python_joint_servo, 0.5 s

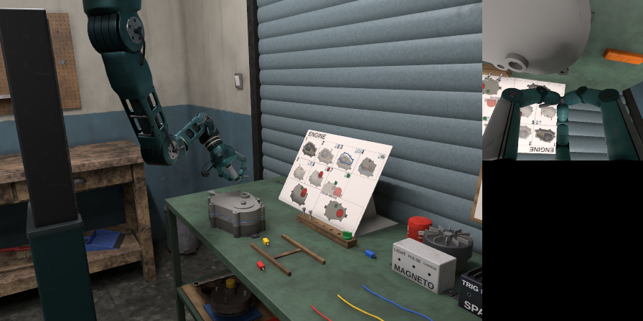R joints -41 17 89 -41 -112 -31, 490 200 129, 57 4 -82, 27 93 23, 7, tips 0 -13 135, 9 5 136, -10 5 136. Torso joints 831. Base. Camera -109 -996 520, 44 87 -24, 89 -46 -5
arm.servo_j([-0.712, 0.290, 1.551, -0.708, -1.954, -0.547])
arm.gripper.move(0.007)
arm.move_thumb(0.000, -0.013, 0.135)
arm.move_index(0.009, 0.005, 0.136)
arm.move_middle(-0.010, 0.005, 0.136)
torso.move(0.831)
base.move(0.000, 0.000, 0.000)

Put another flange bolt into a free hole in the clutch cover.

arm.servo_j([-0.772, 0.260, 1.572, -0.614, -1.952, 0.082])
arm.gripper.move(0.000)
arm.move_thumb(0.000, -0.010, 0.133)
arm.move_index(0.003, 0.000, 0.131)
arm.move_middle(-0.006, 0.001, 0.133)
